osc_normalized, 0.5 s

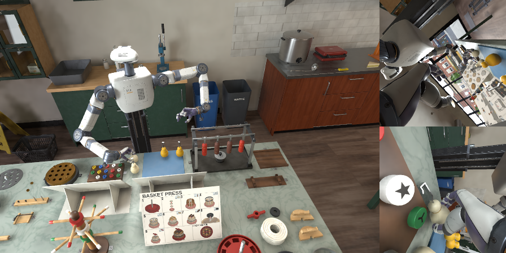R 351 -152 34, 20 68 -70, -96 28 1, 51, tips 18 11 125, 21 77 126, 3 76 126, -10 40 66, -21 39 60. L 359 260 245, 64 -77 -3, 77 64 -3, 50, tips 15 -14 124, 24 -80 126, 6 -80 125, -10 -41 66, -21 -39 59. Base. Camera 1631 -268 1274, -71 33 -62, 44 90 -3

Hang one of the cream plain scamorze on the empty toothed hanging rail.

[-0.106, -0.020, 0.262, 0.027, 0.101, -0.140, 0.26, 0.000, 0.000, 0.000, 0.000, 0.000, 0.000, 0.000, 0.000, 0.000, 0.000, 0.000, 0.000, 0.000, 0.000, 0.000, 0.000, 0.000, 0.000, 0.000, 0.000, 0.000, -0.05, 0.000, 0.000, 0.000, 0.000, 0.000, 0.000, 0.000, 0.000, 0.000, 0.000, 0.000, 0.000, 0.000, 0.000, 0.000, 0.000, 0.000, 0.000]
